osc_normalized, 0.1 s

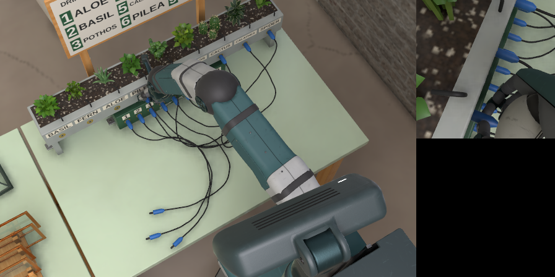R 705 117 117, 39 60 -70, -10 -73 -68, 2, tips 16 35 106, 18 57 108, 7 46 62. Base. Camera -135 363 1684, 36 -20 -91, -50 -87 -1

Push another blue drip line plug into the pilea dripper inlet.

[-0.007, 0.006, 0.000, 0.000, 0.000, 0.000, 1.00, -0.019, -0.072, 0.050, -0.018, 0.075, 0.056, 0.000, 0.000, 0.000, 0.000, 0.000, 0.000]
